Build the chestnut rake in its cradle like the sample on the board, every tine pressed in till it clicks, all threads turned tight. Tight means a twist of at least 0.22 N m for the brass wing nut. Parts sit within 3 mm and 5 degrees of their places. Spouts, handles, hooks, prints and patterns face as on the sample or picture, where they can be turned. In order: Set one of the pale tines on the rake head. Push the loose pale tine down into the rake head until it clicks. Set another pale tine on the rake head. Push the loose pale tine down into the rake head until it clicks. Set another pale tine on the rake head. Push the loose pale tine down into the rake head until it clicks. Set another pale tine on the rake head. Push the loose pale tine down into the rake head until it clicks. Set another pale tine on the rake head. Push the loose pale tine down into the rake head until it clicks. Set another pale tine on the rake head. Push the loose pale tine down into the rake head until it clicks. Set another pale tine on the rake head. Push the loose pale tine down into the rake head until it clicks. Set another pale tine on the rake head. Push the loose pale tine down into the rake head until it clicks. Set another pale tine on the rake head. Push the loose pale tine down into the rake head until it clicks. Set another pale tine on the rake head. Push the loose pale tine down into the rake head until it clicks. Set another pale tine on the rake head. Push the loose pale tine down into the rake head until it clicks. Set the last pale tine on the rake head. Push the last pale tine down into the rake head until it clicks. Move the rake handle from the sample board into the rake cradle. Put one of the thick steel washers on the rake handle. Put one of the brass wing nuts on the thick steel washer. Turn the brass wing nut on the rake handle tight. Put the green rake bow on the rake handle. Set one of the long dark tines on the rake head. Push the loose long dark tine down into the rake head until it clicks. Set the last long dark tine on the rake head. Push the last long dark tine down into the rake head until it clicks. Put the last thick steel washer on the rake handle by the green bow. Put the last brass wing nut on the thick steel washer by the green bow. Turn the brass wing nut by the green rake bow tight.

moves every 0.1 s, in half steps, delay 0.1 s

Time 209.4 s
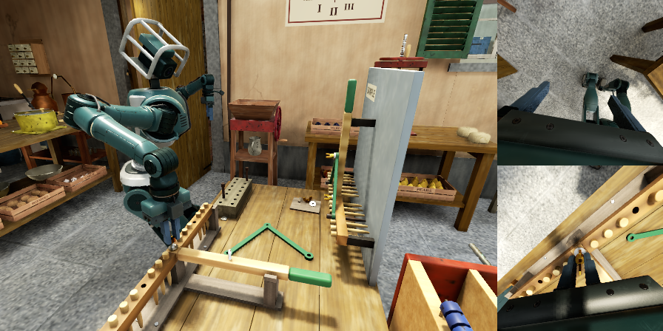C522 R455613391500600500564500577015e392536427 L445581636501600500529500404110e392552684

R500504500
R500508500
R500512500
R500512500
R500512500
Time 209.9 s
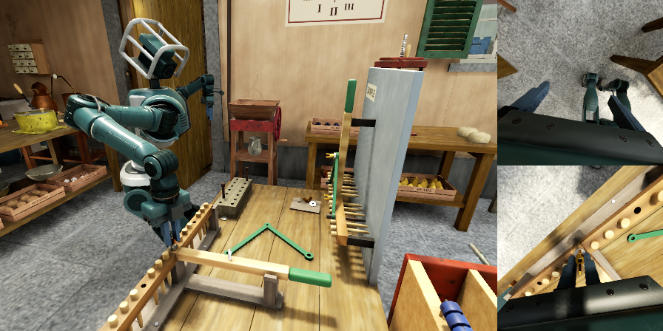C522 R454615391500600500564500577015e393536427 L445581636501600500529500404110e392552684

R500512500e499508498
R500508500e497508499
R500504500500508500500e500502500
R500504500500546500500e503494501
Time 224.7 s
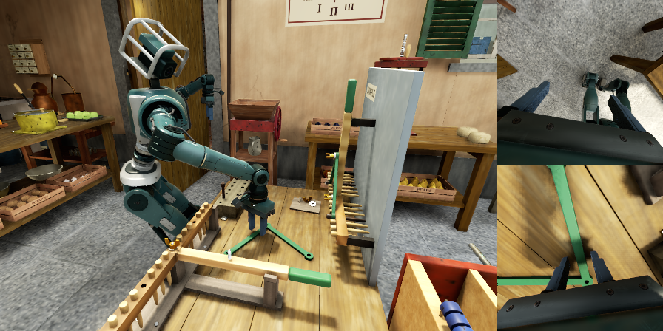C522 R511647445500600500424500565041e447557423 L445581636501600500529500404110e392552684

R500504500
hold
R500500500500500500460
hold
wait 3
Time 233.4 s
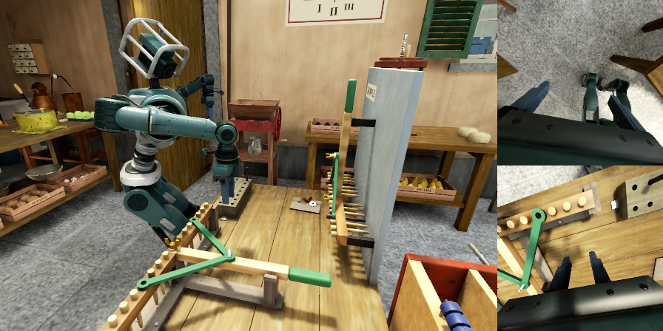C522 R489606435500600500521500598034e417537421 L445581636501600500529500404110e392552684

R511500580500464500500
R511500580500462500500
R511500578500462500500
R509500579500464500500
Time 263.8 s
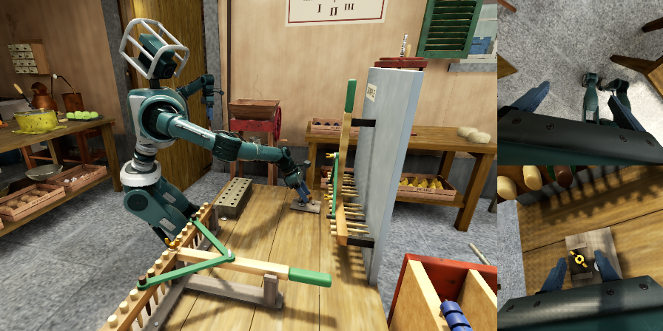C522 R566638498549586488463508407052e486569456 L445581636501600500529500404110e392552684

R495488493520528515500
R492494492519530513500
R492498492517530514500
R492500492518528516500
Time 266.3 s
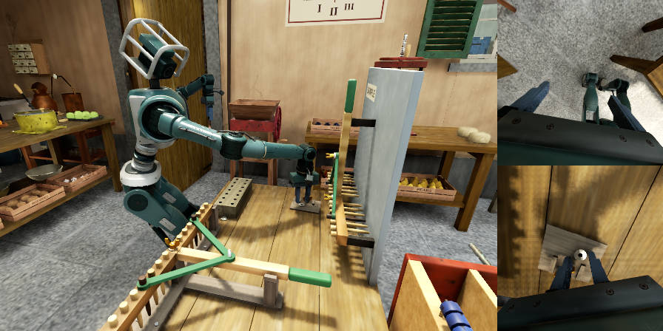C522 R560644492500600500403500477031e491573466 L445581636501600500529500404110e392552684

R498516501
hold
hold
R500500500500500500469
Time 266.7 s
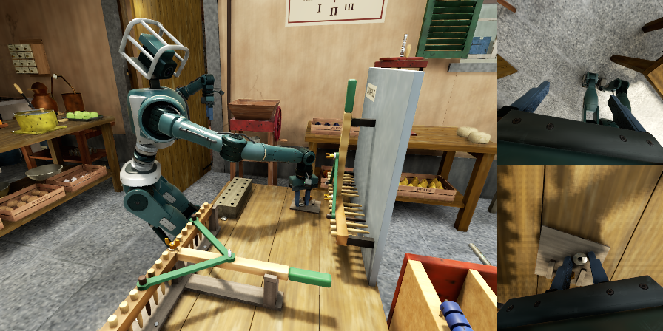C522 R559646492500600500403500477031e490574466 L445581636501600500529500404110e392552684

hold
hold
hold
R500494500
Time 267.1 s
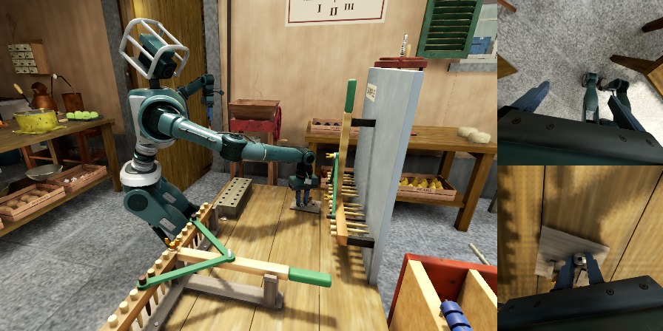C522 R559646492501600500403501477022e490574466 L445581636501600500529500404110e392552684

R500472500
R500446500
R501418502
R500398500
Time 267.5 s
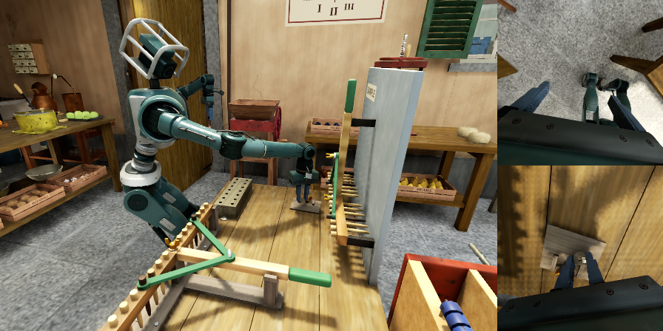C522 R559635492501600500403501477022e490569463 L445581636501600500529500404110e392552684

R499388498501500502500
R495390493
R482398479e486454469
R465412461e473456449
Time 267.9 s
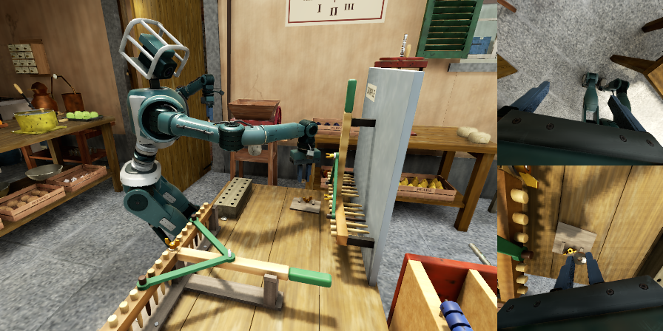C522 R557610489500600500403500477022e489559459 L445581636501600500529500404110e392552684

R446440438e457476432
R436468424e440490419
R430488415
R429498413
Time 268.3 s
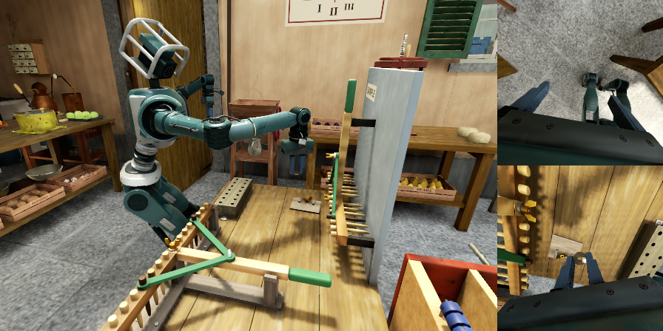C522 R545603475501600500403501477022e477556442 L445581636501600500529500404110e392552684

R431500413
R432500412
R432500412
R434502409
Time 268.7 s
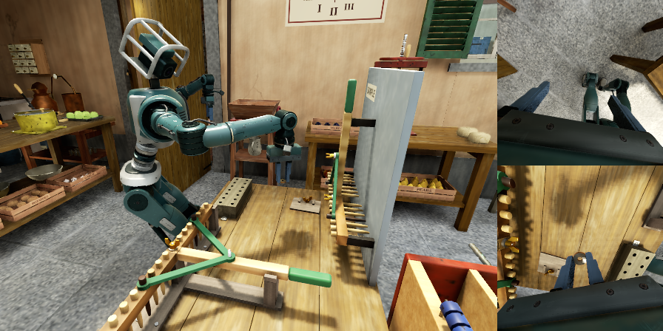C522 R530603456500600500403500477022e460556429 L445581636501600500529500404110e392552684

R437500408
R439500407
R441500406
R444500404
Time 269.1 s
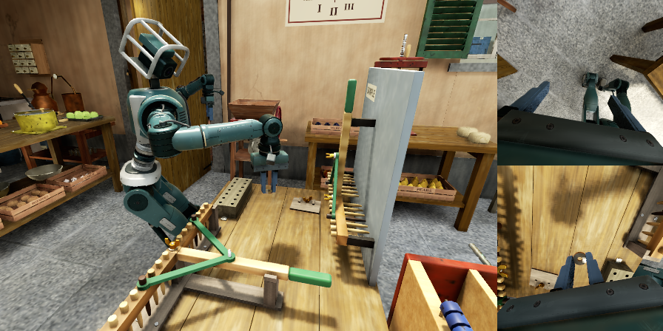C522 R516603433500600500403500477022e443554422 L445581636501600500529500404110e392552684

R448500403
R451500399e447500489
R455500398
R457500399
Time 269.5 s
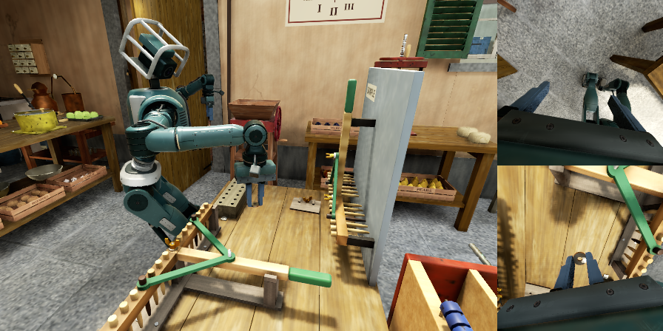C522 R507603414500600500403500477022e431553420 L445581636501600500529500404110e392552684

R460500395
R463500396
R465504402
R468506409
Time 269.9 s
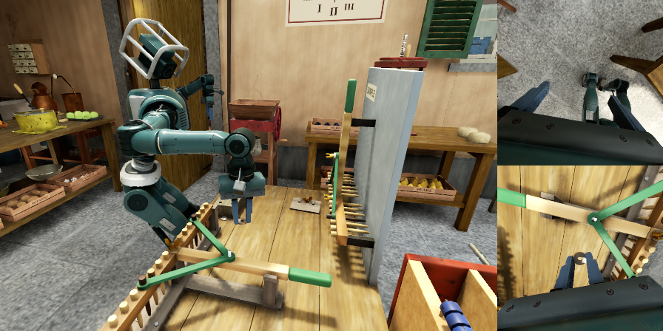C522 R499604393500600501403500477022e428552419 L445581636501600500529500404110e392552684

R474512426
R483516446
R488526464
R491532475
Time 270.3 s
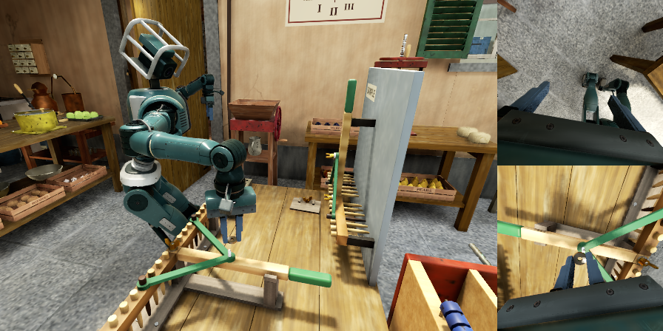C522 R494607380500600500403500477022e430553419 L445581636501600500529500404110e392552684

R496522486
hold
R500500500
hold
hold
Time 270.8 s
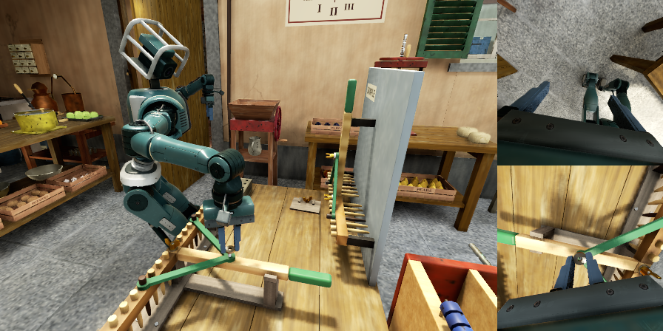C522 R494610378500600500403500477022e431553419 L445581636501600500529500404110e392552684

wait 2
R499502507e490508498
R498506514
R497508519
R497508517
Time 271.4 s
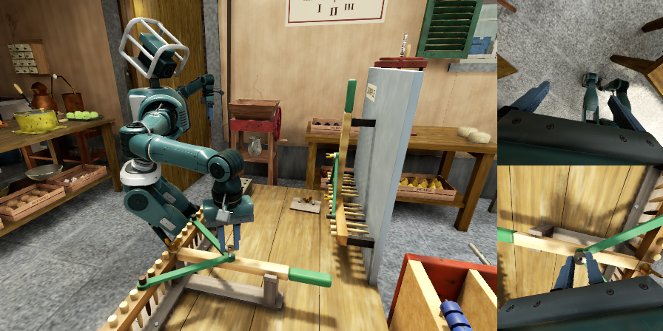C522 R493611380500600500403500477022e428554419 L445581636501600500529500404110e392552684

R498504510
hold
hold
R500504500
R500508500
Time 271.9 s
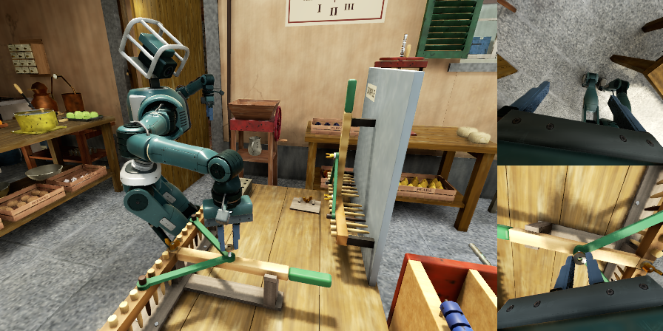C522 R493612382500600500403500477022e427554419 L445581636501600500529500404110e392552684

R500514500
R500516500
R500520500
R500518500
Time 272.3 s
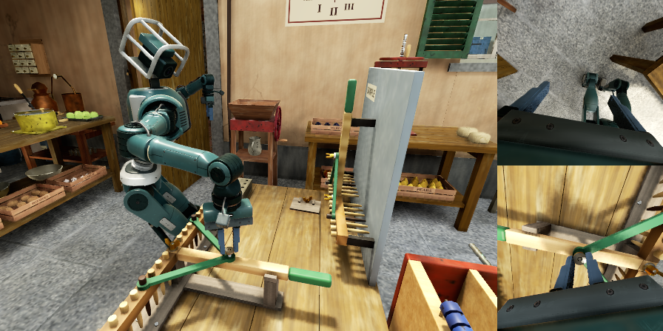C522 R493615382500600500403500477022e428554419 L445581636501600500529500404110e392552684

R500512500
hold
hold
hold
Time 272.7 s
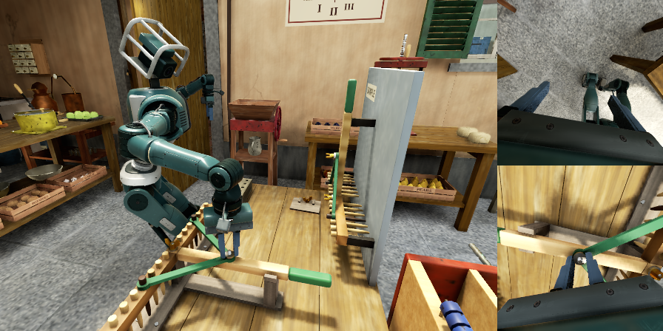C522 R493617382500600500403500477022e428554419 L445581636501600500529500404110e392552684

R499500498500500500510
R499500498500500500507
R500500500
hold
R500486500
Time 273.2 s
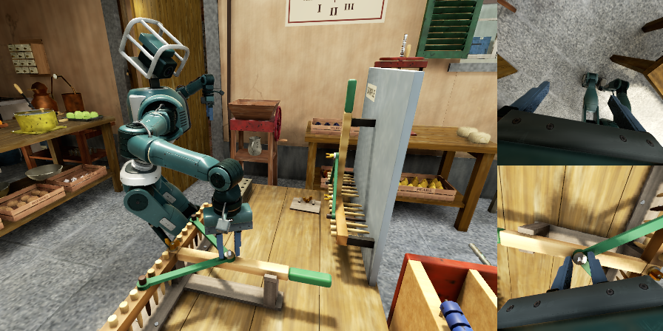C522 R493617382500600500403500477029e428554419 L445581636501600500529500404110e392552684

R500462500500498500500
R509446516500492500497
R528444542499484498500
R543458568499478498500
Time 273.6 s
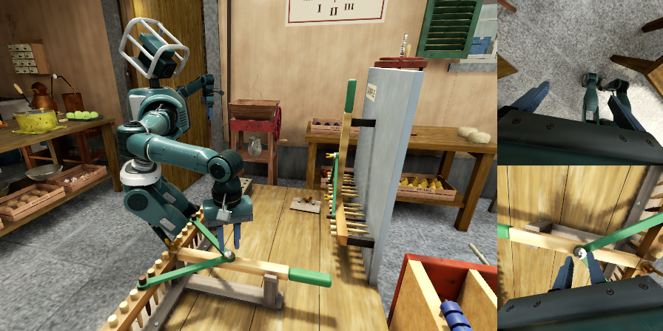C522 R494609384500600500404500473026e427553419 L445581636501600500529500404110e392552684

R552480584501474497500
R558496590501474497500
R561500593499474498500
R562500595499474498500
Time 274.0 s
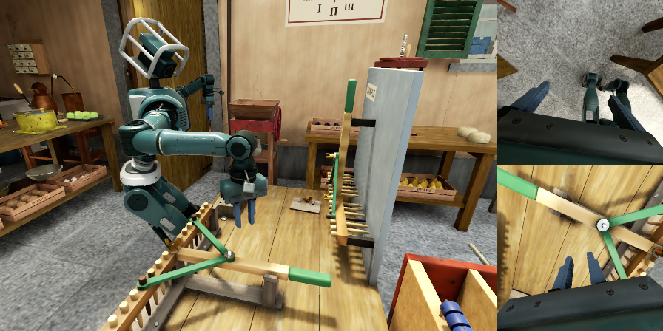C522 R506605402502600500410502456026e432553420 L445581636501600500529500404110e392552684

R559500594499472498500
R559500594499472498500
R559500594501474497500
R559500594501474497500
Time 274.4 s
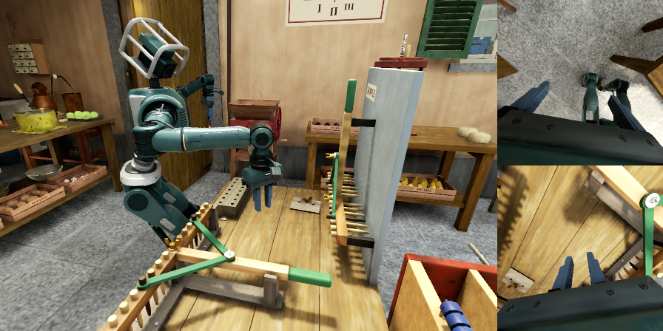C522 R518605422504600499421502439026e442554422 L445581636501600500529500404110e392552684

R559500594499474498500
R559500594499474498500
R559500594499474498500
R558500592499474498500
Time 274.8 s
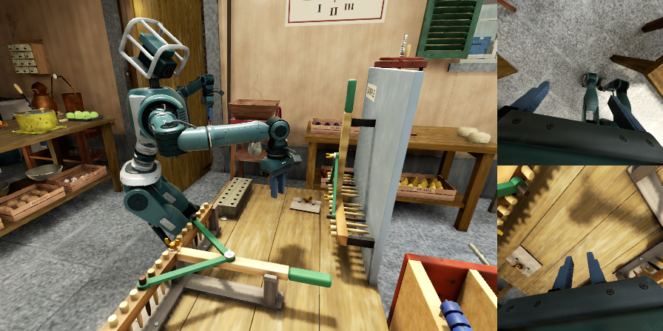C522 R531605443505600500434503425026e457556427 L445581636501600500529500404110e392552684

R561500593499474498500e571502541
R559500594499474498500e570498545
R559498594498474496500
R558500592497474497500
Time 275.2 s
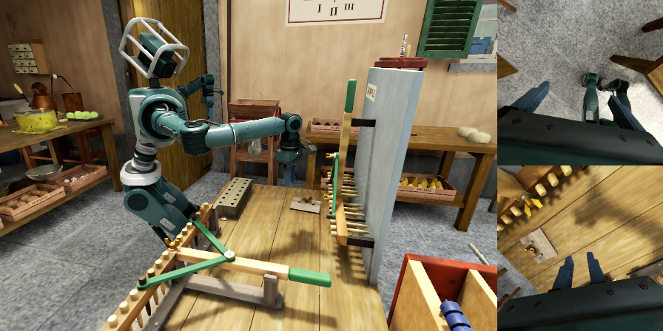C522 R545604465506600500452503412026e472556437 L445581636501600500529500404110e392552684

R559500594497472497500
R561502593498472496500
R561504593499474498500
R556514587499474498500
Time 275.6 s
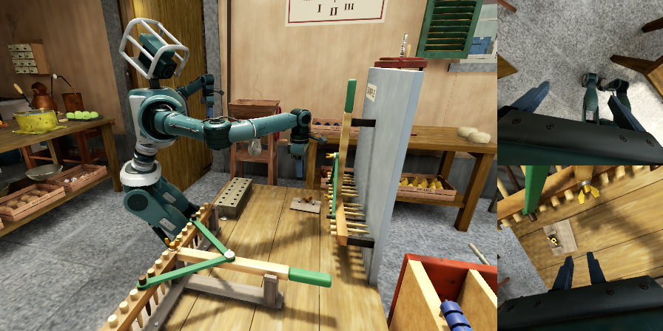C522 R556605483508600500469502405026e486557453 L445581636501600500529500404110e392552684

R547532577497476497500
R537554558497480497500
R526572539499482498500
R515582520499486498500
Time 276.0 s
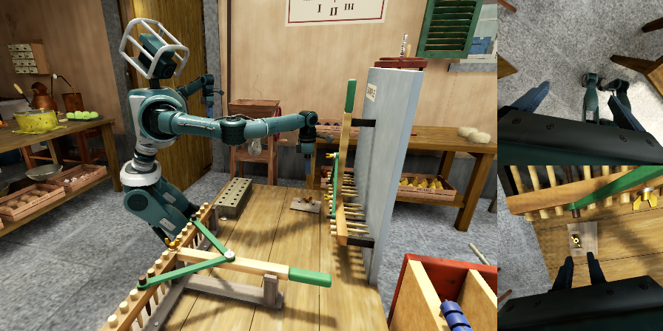C522 R565613498509600499485500401026e493561467 L445581636501600500529500404110e392552684

R506588508499490498500
R501584502499492498500
R500572500499494498500
R500548500499496498500
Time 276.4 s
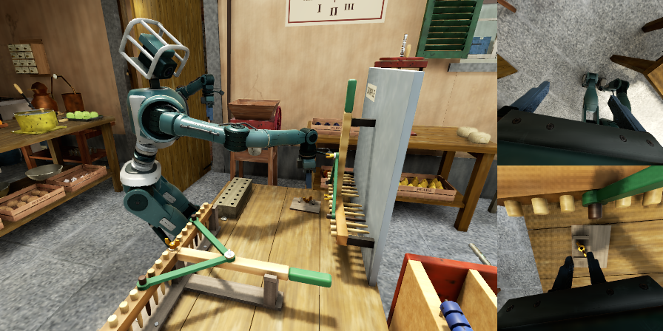C522 R567631500510600499493500400026e493568470 L445581636501600500529500404110e392552684

R500522500
hold
hold
hold
hold
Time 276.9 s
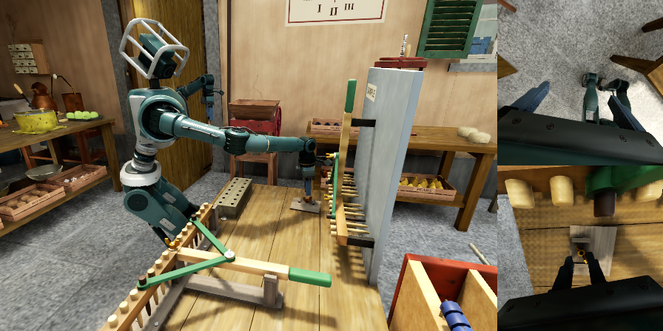C522 R567636500510599499494500400026e493569470 L445581636501600500529500404110e392552684

R500512500
R500526500
R499534498
R499534498
R501528497
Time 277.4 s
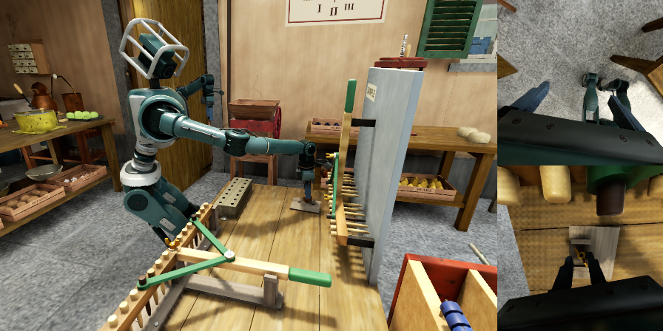C522 R567641500510599499494500400026e493572472 L445581636501600500529500404110e392552684

R502520499
R500510500
hold
hold
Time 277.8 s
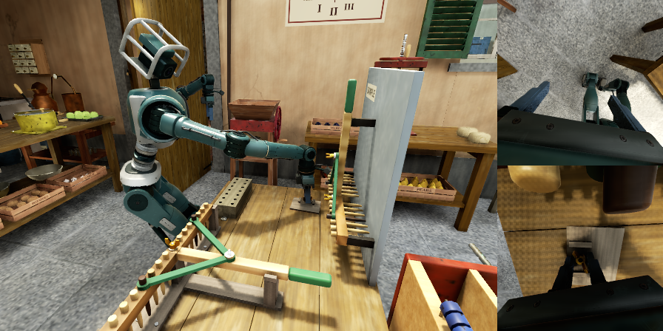C522 R567645500510599499494500400026e493573473 L445581636501600500529500404110e392552684

R500500500500500500474
hold
hold
hold
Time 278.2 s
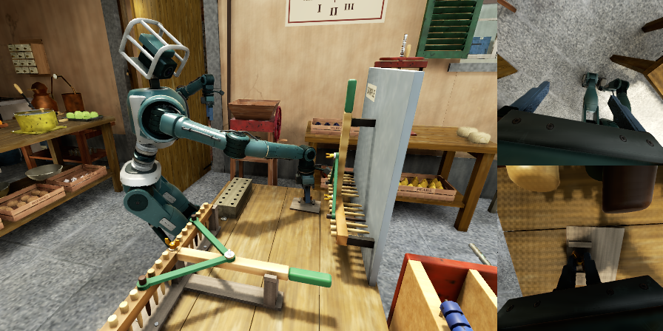C522 R567645500510599499494500400015e493573473 L445581636501600500529500404110e392552684

R500496500
R500474500500502500500
R500446500500504500500
R500418500501510502500
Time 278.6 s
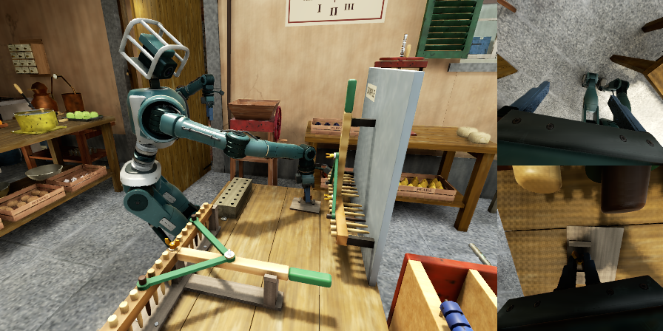C522 R567641500510599499493500400015e493571471 L445581636501600500529500404110e392552684

R500400500501516502500
R497392499501522502500
R494392492501524502500
R484402474501526502500
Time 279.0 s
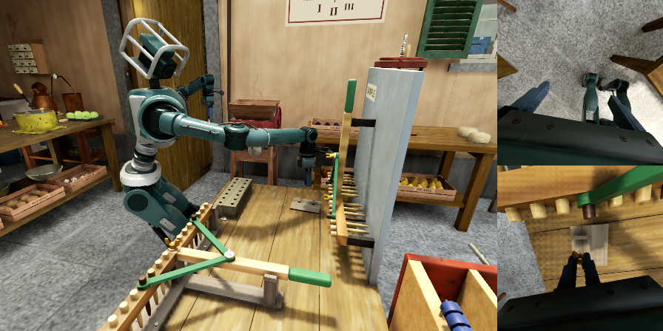C522 R567620499509600498480500402015e493561468 L445581636501600500529500404110e392552684

R473414453501530502500
R458442431501530502500
R448468416501528502500
R443488407501526502500
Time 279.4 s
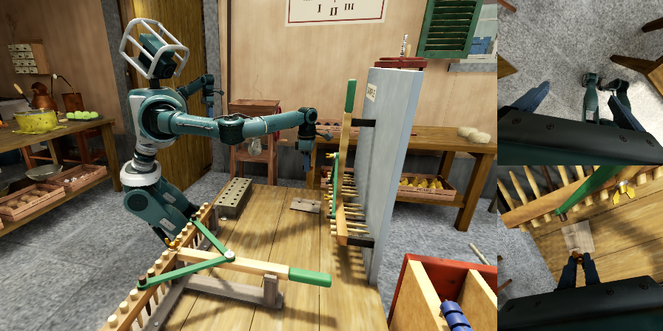C522 R560604488508600497460500408015e486556454 L445581636501600500529500404110e392552684

R443498407501524502500
R443502405501524502500
R443500405500524500500
R443500407498524501500
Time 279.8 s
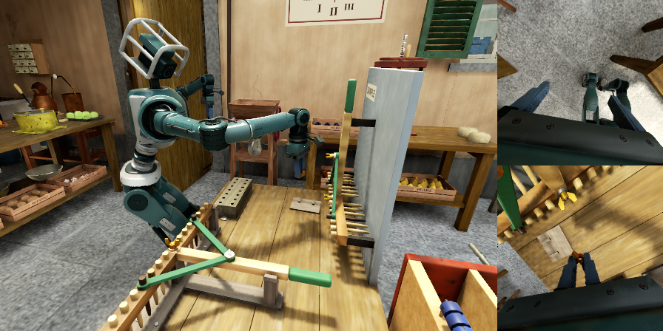C522 R548603467507600496444501417015e473556438 L445581636501600500529500404110e392552684

R443502407499524503500
R444502404501524502500
R444500404500524500500
R443500405500524500500
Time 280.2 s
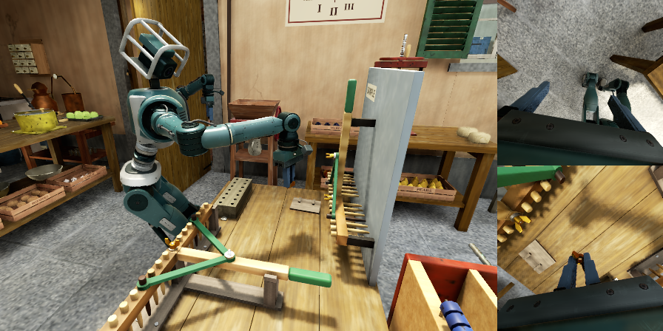C522 R534603444506600495428500430015e458556428 L445581636501600500529500404110e392552684

R443500407498524501500
R443500407498524501500
R443500407498524501500
R443500405500524500500
